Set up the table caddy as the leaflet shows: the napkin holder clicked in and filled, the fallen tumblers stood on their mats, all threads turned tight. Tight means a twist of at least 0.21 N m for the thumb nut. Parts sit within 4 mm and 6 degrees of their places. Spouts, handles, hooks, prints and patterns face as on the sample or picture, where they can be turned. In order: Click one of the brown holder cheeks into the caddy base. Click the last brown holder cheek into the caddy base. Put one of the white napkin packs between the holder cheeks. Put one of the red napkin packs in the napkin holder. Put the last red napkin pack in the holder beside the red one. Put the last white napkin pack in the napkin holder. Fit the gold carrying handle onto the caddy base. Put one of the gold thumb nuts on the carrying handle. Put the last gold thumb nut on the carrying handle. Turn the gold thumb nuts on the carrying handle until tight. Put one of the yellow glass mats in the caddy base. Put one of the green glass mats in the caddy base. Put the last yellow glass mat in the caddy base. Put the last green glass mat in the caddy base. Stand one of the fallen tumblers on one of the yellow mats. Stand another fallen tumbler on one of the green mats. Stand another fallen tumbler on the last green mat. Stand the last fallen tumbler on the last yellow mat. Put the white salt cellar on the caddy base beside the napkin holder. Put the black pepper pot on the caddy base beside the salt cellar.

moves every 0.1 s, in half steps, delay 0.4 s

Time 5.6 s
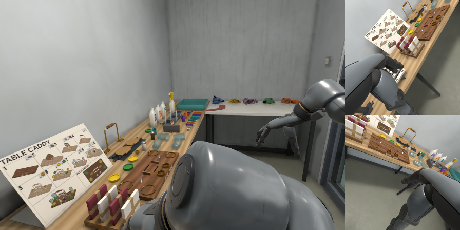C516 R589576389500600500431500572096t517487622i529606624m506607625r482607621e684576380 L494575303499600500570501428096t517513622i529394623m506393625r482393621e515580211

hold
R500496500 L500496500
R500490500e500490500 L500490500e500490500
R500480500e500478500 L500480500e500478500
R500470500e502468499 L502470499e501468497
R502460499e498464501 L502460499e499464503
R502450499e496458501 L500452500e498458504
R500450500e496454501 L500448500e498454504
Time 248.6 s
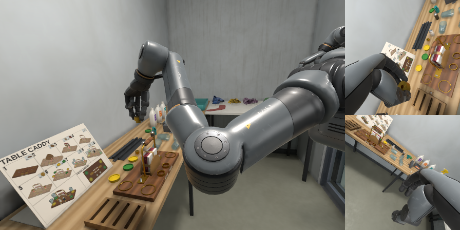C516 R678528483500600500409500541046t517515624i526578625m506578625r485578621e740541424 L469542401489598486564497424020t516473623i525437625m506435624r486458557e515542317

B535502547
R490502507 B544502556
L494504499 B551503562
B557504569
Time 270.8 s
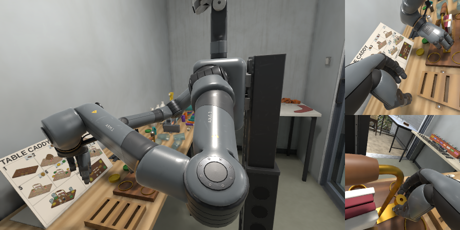C516 R455618428520598505546496411019t517529624i525567625m506563625r486543557e501563498 L427580371500600500547500412034t517479623i526428625m506428625r487460567e515549309

R500514500
R500510500
L501500502
L501500502
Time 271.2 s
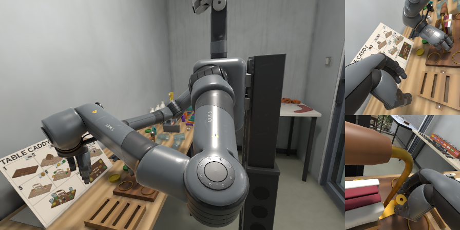C516 R455623429519598504546495411019t517529624i525567625m506563625r486543557e502564498 L427580371500600500547500412034t517479623i526428625m506428625r487460567e515549309

hold
Rt500505499i500498499m500496498r500500499
Rt500502500i500499500m500499500r500500499
Rt500499500i500501500m500501500r500500501
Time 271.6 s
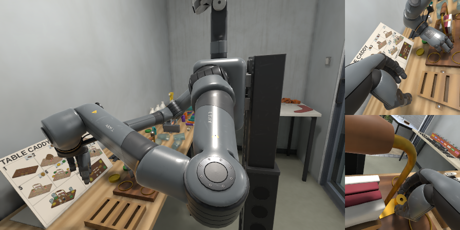C516 R455625429519598505546495411019t516529623i525567625m506564625r486543557e502564497 L427580371500600500547500412034t517479623i526428625m506428625r487460567e515549309

Rt500499500i500501500m500501500r500500501
Rt500498500i500502500m500502500
Rt500497500i500502500m500502500
Rt500494500i500505500m500507500r500499501
Ri500503500r500499504
R500500500r500498506
Rm500501500r500498506
R500498500r500499505 L499502498t500501501i500499500m500499500
R500482500 L487508485499492496500
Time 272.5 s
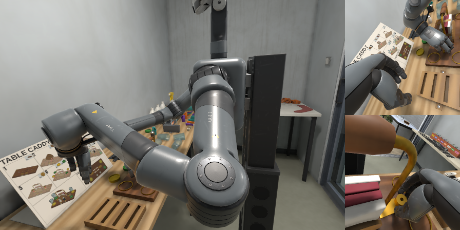C516 R455625429519598505546495411026t516526624i526570625m506567625r486543557e502564497 L427580371500600500547500412034t517479623i526428625m506428625r487460567e515549309

R498466504498502501500t501499500i500501500m500501500r500500502 L478516471496482491500
R486456512499510498500 L479524466494472487500
R474456523498518497500 L487530467494468487500
R465460534498526497500 L501534480496466491500
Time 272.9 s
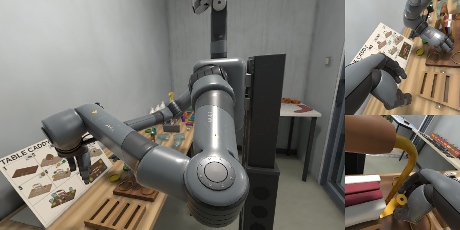C516 R455625429519598505546495411034t516522624i526572625m506572625r487540565e502564497 L427580371500600500547500412034t517479623i526428625m506428625r487460567e515549309

R461468546498534497500 L511536495497464492500
R465474551497536495500 L521536513499462496500
R471476554498536497500 L525534526502462499500
R478480556501536497500 L523532537504464502500
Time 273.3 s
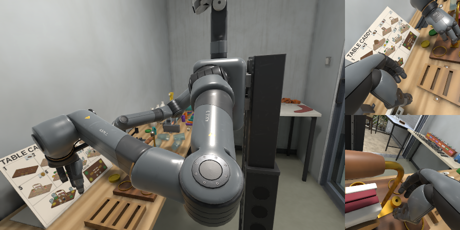C516 R452616431520598502540494408036t517521624i526573625m506573625r487540567e502563501 L424585364509600497562493421036t517480624i526427625m506427625r487460567e513548309

R486484561501538497500 L522530546505464504500
R495488564499538498500 L520526554506464505500
R500490568500538500500e551504557 L519524560509464506500
R510496571501536502500 L516522562509464506500
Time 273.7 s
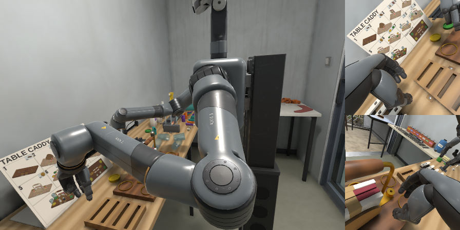C516 R445610441522597495515492401036t517521624i526573625m506573625r487540567e505562508 L427593366513599500580490441036t517480624i526427625m506427625r487460567e519551309

R516500574501536502500 L516520562509464506500
R523506576501536502500 L513518561507466507500
R529510577501536502500 L515518560507466507500
R536514574500536500500 L517516561509464506500
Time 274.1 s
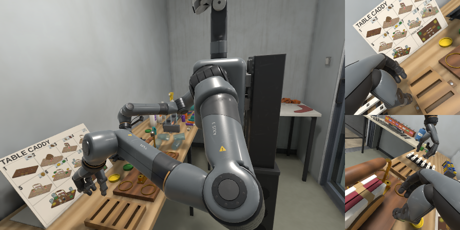C516 R443607455521597489487492401036t517521624i526573625m506573625r487540567e514563519 L431599377509599508593495464036t517480624i526427625m506427625r487460567e525559314

R540518569498536501500 L519516560509464506500
R544520557497536499500 L521516559507464507500
R549518547496536498500 L524518556507464507500
R553518534494536495500 L527518557509464506500
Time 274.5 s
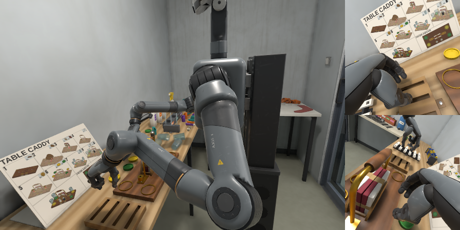C516 R447608471515598485461492408036t517521624i526573625m506573625r487540567e531565530 L434603390501599516599501489036t517480624i526427625m506427625r487460567e528571324

R552516523493536493500 L532520558508464504500
R553514510492534491500 L537522557506464505500
R552514501492532488500 L540522558506464505500
R547510494493528490500 L545524559506464505500e527512561
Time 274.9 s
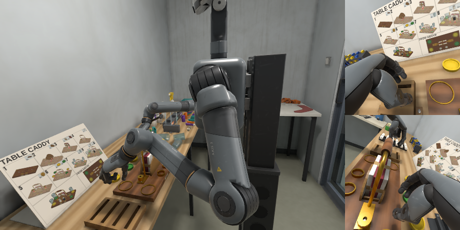C516 R457612483511597479437491423036t517521624i526573625m506573625r487540567e551565536 L439606403491597522598505517036t517480624i526427625m506427625r487460567e534581338

R536506492494524492500 L548524559505466504500e510510546
R520504494497514495500 L542522551505472504500e493508529
R507502495 L532518539504478502500e485508517
L516512520503488501500e488504508
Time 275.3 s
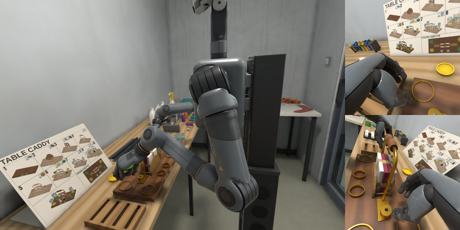C516 R468615486511595471419491442036t517521624i526573625m506573625r487540567e568564536 L446611416481595524590507543036t517480624i526427625m506427625r487460567e541586353

L505504507
hold
hold
hold
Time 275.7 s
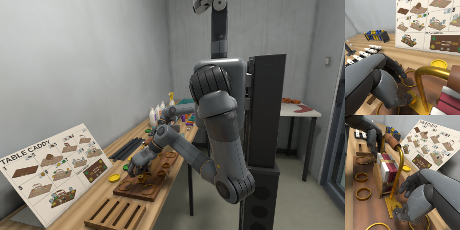C516 R473616485510594467413493452036t517521624i526573625m506573625r487540567e575564534 L454615426474594522580508560036t517480624i526427625m506427625r487460567e541588360

R503514501t500501500i500499500m500499500 L502512503t500498500i500502500m500501500e489500491
R504526499i500498500m500498500 L505524507e486500490
R504532499499500498500 L504528502e493500493
R502530499 L503526501
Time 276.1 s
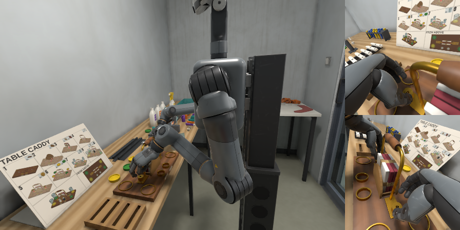C516 R473616485511594467413493452036t517521624i526573625m506573625r487540567e575564534 L456616427473594522578507563036t517480624i526427625m506427625r487460567e540588361

R500526500 L500526500
R500522500t500503500i500496500m500497500 L500522500t500496500i500505500m500503500
R500516500t500505500i499494500m500494500 L500514500t500494500i499507500m500506500
R500506500i499494500 Lt500494500i499507500
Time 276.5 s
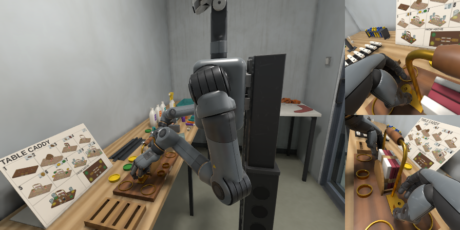C516 R474620484511594467413493451033t517522624i526572625m506572625r487540567e575565533 L456620428473594522578507563033t517478624i526428625m506428625r487460567e538588359

Rt500505500i500499500m500499500 Lt500495499i500502499m500506499
Rt500502500i500498499m500498499 Li500504499m500501499
Rt500503499i500496499m500497499r500500499 Lt501493498i500506498m500501499r500500497
Rt500506498i499493498m500494498r500500497 Lt501492498i499507498m500502499
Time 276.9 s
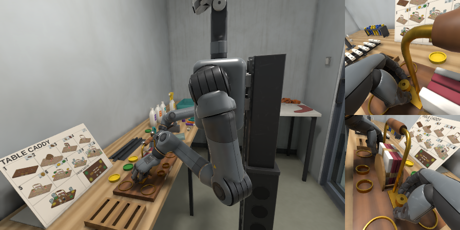C516 R474625484511594467413493451028t517524624i525569625m506569625r487540567e574567532 L456625428473594522578507563026t517475624i525432625m506431625r487460567e539588359

Rt501511497i499491498m500492497 Lt501492498i499508498m500504499r500500497
Rr500500497 Lr500500497
R502498503500506500500r500500497 L503498501500506500500r500500497
R504498502500516500500r500500497 L502498499500516500500m500502499r500500497
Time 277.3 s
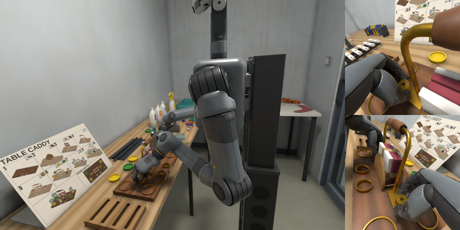C516 R473625484511594467413493451022t517529623i525567625m506567625r487540566e574567532 L456625428473594522578507563021t517471623i525433625m506434624r487460565e539588359

R504500502500544500500t501509498r500500497 L499498498500542500500
R506500501500570500500r500500497e580544411 L499498498500570500500r500499497e467470399
R506498498501586502500 L498498497503586501500
R504498499501592502500t500509497m500494498r500501498 L496498498503592501500t501491498i499508498m500503499r500499498e429438379
R506498501500596500500 L497498499503594501500t501490498i499509498m500504499r500499498
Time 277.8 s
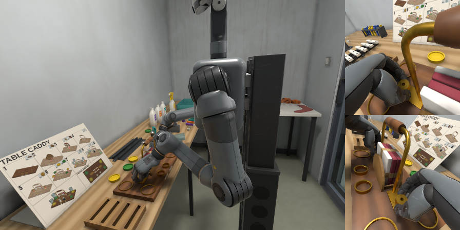C516 R473625484510594466411493456020t517530623i525566625m506566624r487540561e576567531 L456625428475594524581507558020t517471623i525434625m506435624r487460561e538588356

R504498502502598499500e527526281 L497500502502594499500t501489497
R504498502502594499500r500501499e503504328 L498498504502592499500t501491498r500499499
R504498502502588499500e491494385 L499498506502586499500t502493498i499508498m500504499
R503498501500582500500e480498429 L500500507502582499500
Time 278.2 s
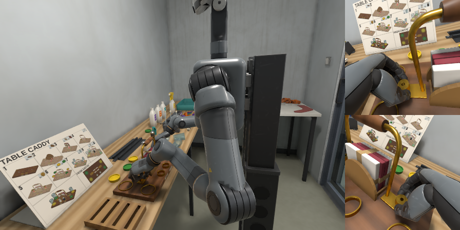C516 R474625484489594466401493511019t517530623i525566625m506566624r487541558e592578504 L456625428492594534600507504020t517471623i525434625m506435624r487459558e528579334

R503498501501572502500e472506463 L502500506502572499500t503492498e381406504
R501498502501560502500e469512487 L501498504501558497500e406426518
R501498502501548502500t501509498i500496499m500497499r500501499e468514503 L503498505499548498500t502493498i500505498m500502499e422436527
R502498503500528500500t500503500i500499500m500499500r500501500e479512515 L503498505500530500500t500497500i500502500m500501500
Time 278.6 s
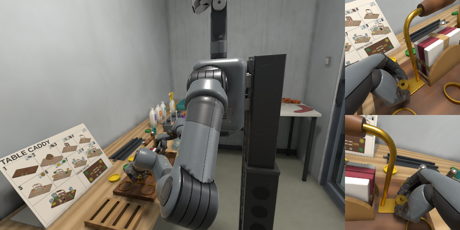C516 R474625483472594480430494571020t517529623i525565625m506565624r487542557e594581468 L456625427515594531580507441019t516470623i525434625m506435624r486457556e501559318

R502498503500506500500t501500500i500501500m500501500r500499500e494510531 L505500504502506499500t499500500i500499500m500499500
R503498505500478500500t500499500i500502500m500502500r500499501e514508573 L507500503499478498500t500501500i500498500m500498500
R502500506500456500500i500503500m500503500e525500611 L508500502499456498500t500501500i500498500m500498500
R502500506500438500500t500499500i500503500m500503500 L508500502500440500500t501502500i500497500m500498500
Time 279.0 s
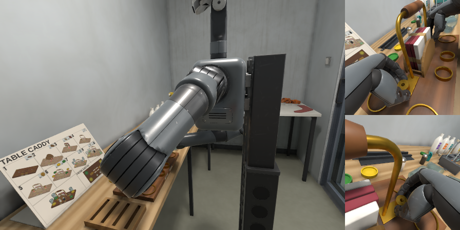C516 R474625483465594496469493595020t517528623i525564625m506564624r486542557e588583463 L455625427527594521547507412019t516471623i525435625m506435624r486457556e480541321

R502500506500428500500t500499499i500503500m500503500e529476623 L506500501500428500500t500503500i500496500m500497500
R501498504500422500500 L502500496498420501500m500497500
R498498504498412501500i500502500r500500501 L500502493498410501500
R497498502498402501500t500499500m500501500r500499504 L501502494498398501500
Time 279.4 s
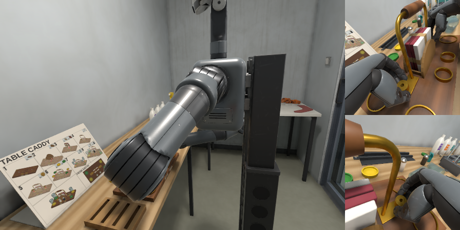C516 R474625484466594492459493591024t517525623i525566625m506566624r487542557e590584476 L456625428525594524556506417024t516473624i525433625m506433624r486457556e486546319

R497498502498400501500t500499501r500498506 L501502494498398501500t501501500m500501500r500501505e655588620
R497496502498410501500r500499506 L502502496497406499500m500501500r500502506
R495498503497418499500t500499501i500499500r500500506 L502502496497414499500t501499500i500502500m500500501r500502508
R495498503499428498500t500505500i500495500m500496500 L501502494498426501500t500495500i499506499m500504500r500501507e554526604
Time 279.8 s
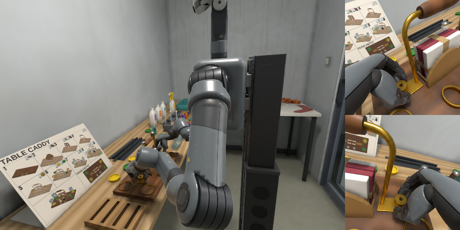C516 R474626484476594476417493555028t517524623i526569625m506569624r487542558e594577504 L456624429509594534591507458030t516476624i526429625m506429624r486457556e517570323

R497496507500442500500m500501500r500500502e401400568 L502502496498438501500t500495500i499506500m500505500e523518579
R498496504500450500500t500505500i500495500e413420543 L503502498497446499500t500496500i500505500m500506500r500500502e495516557
R499496503498458501500t500501500i500498500m500499500 L504500499497456499500t500499500i500501500m500501500e477514537
R499496503498480501500t500503499i500497499m500496500r500500499 L503500498500480500500t501495499i500502499m500502499r500500498
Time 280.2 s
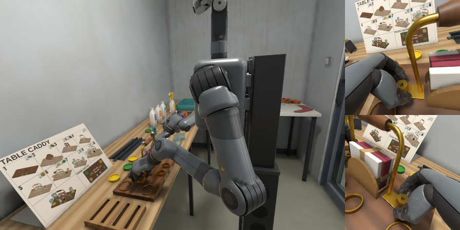C516 R474626484493594466400493500030t517523623i526570625m506570624r487540564e577556539 L456624429489594533598506516030t517477624i526429625m506430624r487459561e543584348

R503496501499504498500t501507498i500494498m500494499r500500497 L502502496500506500500t501491497i500505498m500505497r500500497
R506496498500528500500t501511497i499492498m500494498 L502500496500528500500t501489497i500505498r500500497
R505496497500542500500t501508498i499493498m500496498r500500497 L501500494500542500500t501489497i499507498m500506498r500500497e482486435
R505496497500550500500t501508498i499493498m500495498r500500497 L501498494500550500500t500489497r500500497
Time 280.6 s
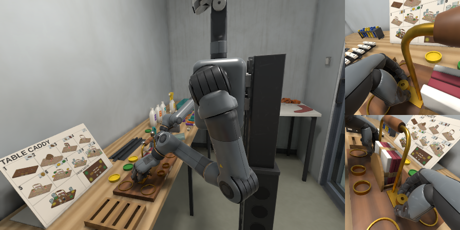C516 R473626484509594467411493456024t517528624i525567625m506570624r487540567e558538550 L456624428474594524580507559022t517472624i525433625m506432625r487460567e543588361

R503496498498562501500m500494498r500500497 L499500496500564500500r500500497
R503496498499578503500r500500497 L497500495500578500500r500500497e444458393
R504496499501588502500r500500497 L497498495502588499500
R503496501503596501500e583606317 L496500498502594499500r500499497e385422389
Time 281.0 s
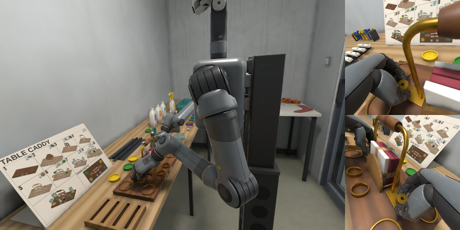C516 R474626484505594466405494470020t516531623i525567625m506568624r487540564e566545548 L456625428478594527589507546019t518470623i525434624m506433624r487460563e541586353

R503496501503598501500r500501498 L496500501503596501500
R503494501501592502500e522560323 L497500502503590501500
R501496502501582502500 L498500504502582499500r500499499
R501496502501574502500m500496498r500501498e476526388 L498500504501576497500t500491498i500505499r500499499e361392491
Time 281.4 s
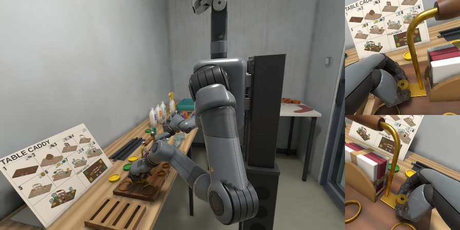C516 R474626484487594467403494522020t516530623i525566625m506567624r487540560e588568524 L456625428496594534600507493019t517470623i525434624m506433624r487460560e529578332

R501496502502564499500t501510498m500496499e464520440 L498500504499566498500t500494499i500503500m500505499r500499499e384408511
R501496502502556499500t501509498m500497499r500501499e454520483 L498498504500556500500m500504499e400418525
R501496502501536502500t500504499i500498500m500499500r500500501e466514507 L499498503502536499500t500497500i500501500m500501500
R501498504501512502500t500501500i500501500m500501500r500499501e485506520 L499500503502512499500t500499500i500499500m500499500r500500501
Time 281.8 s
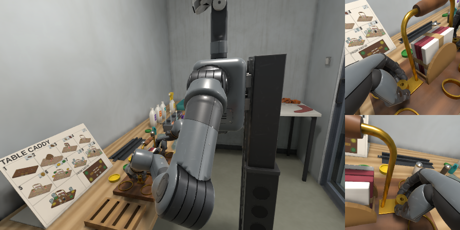C516 R474626483470594483438494578020t517529623i525566625m506566624r487541558e593582487 L456625428517594530575507434019t517470623i525435624m506433624r487458557e499557318

R501498504500482500500t501500500i500502500m500502500r500499501 L503500501500484500500t499500500m500498500
R502498503502458499500t501500499i500503500m500503500 L506500501500460500500t499501499i500498500m500497500
R501500504500440500500t500499499i500503500m500503500e531476588 L506500501500442500500t500501499i500497500m500497500
R502500506500428500500i500503500 L503500501500430500500t500502500
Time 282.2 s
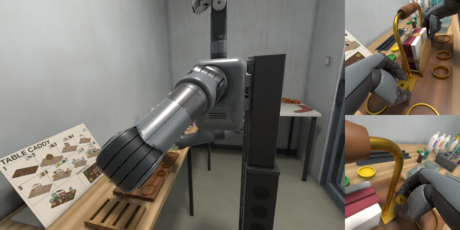C516 R474625483465594497473493596021t516528623i525565624m506565624r486542557e586586479 L455625428528594521544507410019t517471623i525436625m506434624r486458557e479540321

R499498506500422500500e518452626 L502500499498422501500
R498500504500412500500t500499500r500500502 L502500499498410501500t500502500r500501500
R497500502498396501500i500501500m500501500r500499505e467404678 L502500496498396501500t500502500i500498500r500502504e683614600
R498498501498394501500m500501501r500499505 L501500494498392501500t500502500r500501505
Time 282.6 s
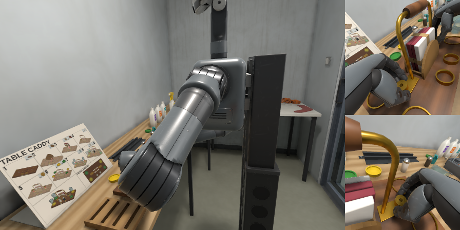C516 R474625484467594489451493587026t517525623i525568625m506568624r487541558e589584491 L456625428523594527563507423024t517472623i525434625m506430624r486458558e492552318

R498498504498404501500t500499501m500501501r500499506 L503500498498402501500t500502500i500498500r500501506e623562629
R496498505497414499500i500499500r500500505e391374621 L503500501498412501500t500499500i500501500m500501500r500501506
R497498507499428498500t500504500i500495500m500495500e397390583 L502500499498426501500t500496500i500505500m500505500
R497496507500444500500t500506500m500499500e412412553 L502500499500442500500r500500502e511518570
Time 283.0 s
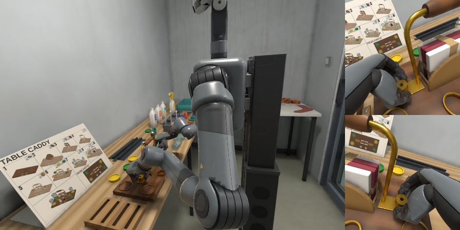C516 R474626484480594472409493541028t517524623i526570625m506569624r487541560e589570521 L456625428503594535596506474027t517475623i525432625m506430624r487459558e526575329

R499496506500452500500i500495500m500501500e417426535 L502500499500452500500t500496500i500505500m500505500e481516540
R501498504500458500500t500501500i500499500m500499500 L503500501499458498500t501500500i500501500m500501500e470514530
Rt500504499i500497499m500496499r500500498 Lt501497499i500503499m500502499r500500499
R501498504500502500500t501508497i500495498m500493498r500500497 L502500499498500501500t501492498i500505498m500505498r500500497
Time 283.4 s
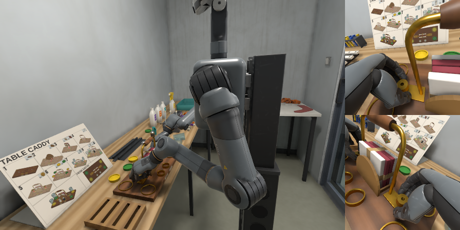C516 R474626484501594465402493480028t517524624i526569625m506569625r487540566e569547546 L456625429481594530593507536026t517474623i525432625m506431624r487460566e546585354

R504498499500524500500 L503498498500524500500t501489497i500506498m500506497
R504496499500540500500t501509497i500494498r500500497 L502498496500540500500m500505498r500500497
R506496501500548500500m500494498r500500497e587568467 L499498496500548500500i499507498m500506498r500500497
R504496499500558500500r500500497e591576452 L499498496501558502500r500500497
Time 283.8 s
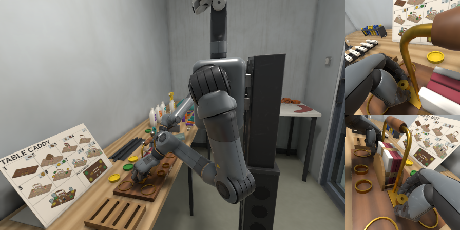C516 R473626484510594467412493454022t517528624i525567625m506568625r487540566e554534551 L456625428474594523579506561022t517472623i525434625m506433625r487460566e542588360

R503496498501574502500r500500497e606602418 L498498497503574501500t499490497r500500497
R504496499501586502500 L498498497502586499500r500500497
R503496501501598502500r500501497 L496498498500598500500
R504496502501606502500e571612313 L496498501503604501500e357402394
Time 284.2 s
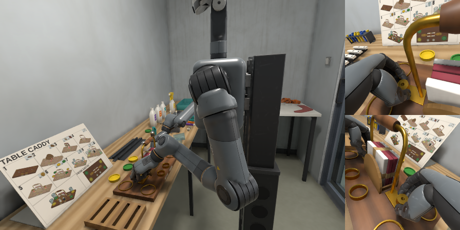C516 R474626484503594465403494476020t517531622i525567624m506568624r487541562e567545547 L456625428481594528592507540019t518470623i525435624m506434624r487460562e540586350

R504494502501600502500t501508498r500501498 L497498502503598501500r500499499
R502496503503588501500 L498498504502586499500
R502494503501578502500e483540376 L498498504502576499500e363392487
R502496503501566502500 L498498504502566499500t501490498i500505499r500499499e385406506
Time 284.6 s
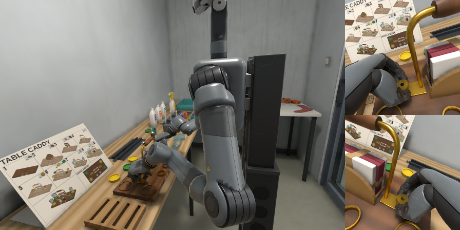C516 R474626483483594470406494534019t517530622i525566624m506567624r487541559e588569523 L456625428500594534598507481019t517470623i525435624m506434624r487460559e524575329

R502496503500558500500t501511497m500495498r500501499e467522431 L501498504502558499500
R502496503502540499500e471514462 L499498503500540500500
R502496503502518499500
L501498502500504500500
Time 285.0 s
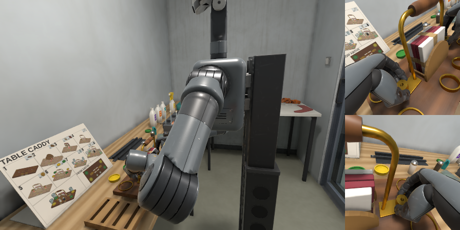C516 R474626483468594487447493585020t517529623i525565624m506566624r487542557e590583490 L456625428521594527566507425018t517470623i525436624m506434624r487459558e493552318

hold
hold
hold
hold
